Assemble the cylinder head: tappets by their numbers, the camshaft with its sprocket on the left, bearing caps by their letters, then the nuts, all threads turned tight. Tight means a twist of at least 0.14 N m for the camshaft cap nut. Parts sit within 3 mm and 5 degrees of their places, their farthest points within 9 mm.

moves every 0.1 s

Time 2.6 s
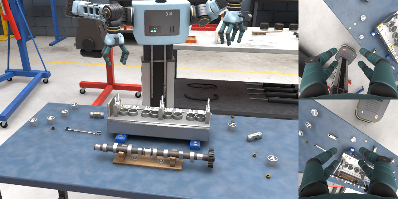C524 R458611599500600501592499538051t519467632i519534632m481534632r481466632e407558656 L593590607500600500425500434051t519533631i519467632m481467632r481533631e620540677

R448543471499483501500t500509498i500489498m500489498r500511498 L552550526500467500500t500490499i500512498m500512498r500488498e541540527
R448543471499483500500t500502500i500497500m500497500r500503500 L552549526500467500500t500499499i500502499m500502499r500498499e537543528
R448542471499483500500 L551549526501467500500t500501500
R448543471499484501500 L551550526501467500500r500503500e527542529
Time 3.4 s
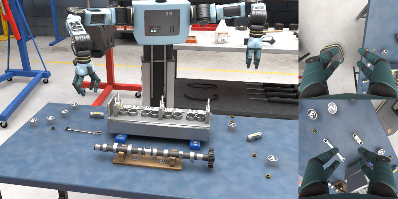C524 R427639581500600501573499568045t519470631i519531631m481531631r481469631e407570654 L624622622499600500486500401046t519531631i519469631m481469631r481530631e640566696

R468549482499488501500 L531561516500476499500
R476548486499490500500 L522563512500481500500
R484543491498493500500 L513564508500487500500
R491537495498495500500 L507563505500492500500
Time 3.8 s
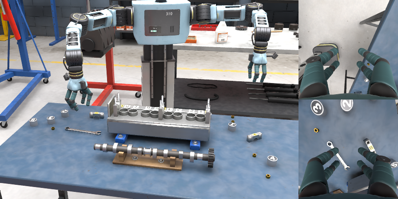C524 R419654576501600501565499576045t519470631i519531631m481531631r481469631e411577650 L631643625499600500507500400046t519531631i519469631m481469631r481530631e641572700

R496527498 L503557503e499512489
R498518499e507506494 L501549502e499512488
R499509500e505502496 L500536501
L500524502
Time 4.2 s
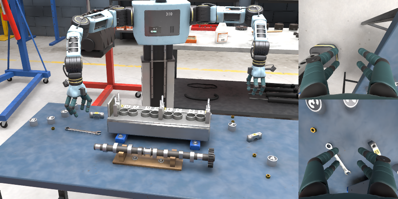C524 R418660576500600500564500577045t519470632i519531631m481531631r481469631e412580648 L632658625499600501509501400046t519531631i519469631m481469631r481530631e641576697

hold
L499505501
L499501501
hold
hold
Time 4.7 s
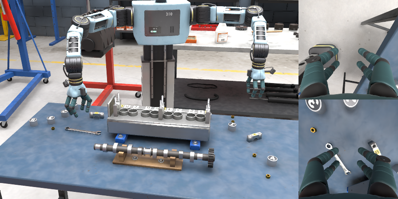C524 R418660576500600500564500577045t519470631i519531631m481531631r481469631e412580648 L632660625499600500509500400046t519531631i519469631m481469631r481530631e641576696

hold
hold
R500499502 L500499502
R500499503
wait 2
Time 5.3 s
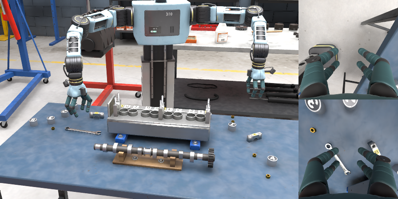C524 R418660576500600500564500577045t519470632i519531631m481531631r481469631e412579649 L632660625499600500509500400046t519531631i519469631m481469631r481530631e641576696

hold
hold
B503499497
B512495487
B524490473
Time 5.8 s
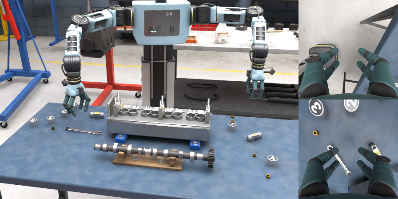C524 R414659576500600499566501575045t519470632i519531631m481531631r481469631e410579648 L629660621499600500506500400046t519531631i519469631m481469631r481530631e640576693

B535484460
B543480452
L497499498 B548478447
B548479447
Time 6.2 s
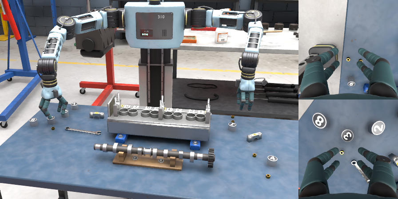C524 R391660572500600500574500567045t519470632i519531631m481531631r481469631e395580645 L609660590499600501494501400046t519531631i519469631m481469631r481530631e628576659

B543481451
B535484460
B524489472
B512495486
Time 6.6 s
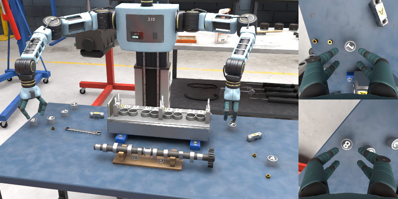C524 R367661572501600500582500557045t519470631i519531631m481531631r481469631e380579645 L585660563500600501482501402046t519531631i519469631m481469631r481530631e614576631

hold
hold
hold
hold
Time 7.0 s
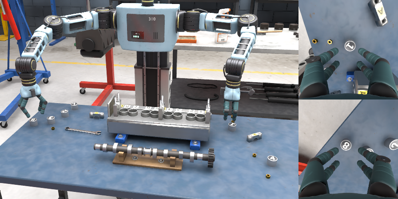C524 R368659573500600499582500557045t519470631i519531631m481531631r481469631e380579644 L587660564499600500482500402046t519531631i519469631m481469631r481530631e614576630

hold
hold
hold
hold
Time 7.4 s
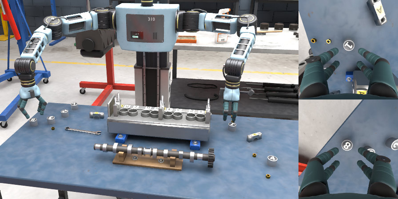C524 R367660572500600500582500557045t519470632i519531631m481531631r481469631e380579644 L586660563500600501482500402046t519531631i519469631m481469631r481530631e613576629

hold
hold
hold
hold
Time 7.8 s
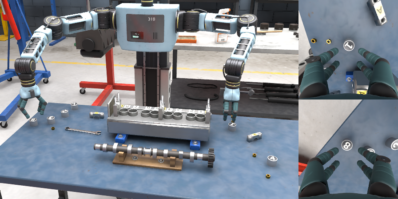C524 R367660572500600500582500557045t519470631i519531631m481531631r481469631e380579644 L586660563500600500482500402046t519531631i519469631m481469631r481530631e613576629

hold
L499506501
L499513500
L498519499
L498520499
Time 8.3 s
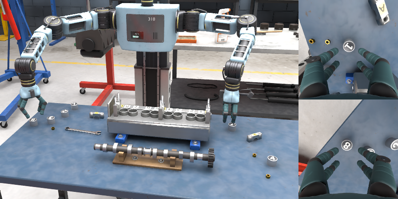C524 R367660573500600500582500557045t519470631i519531631m481531631r481469631e380579644 L586663563500600501482501402046t519531631i519469631m481469631r481530631e613577628

L498519500
L499517501
L500514501
L500510501
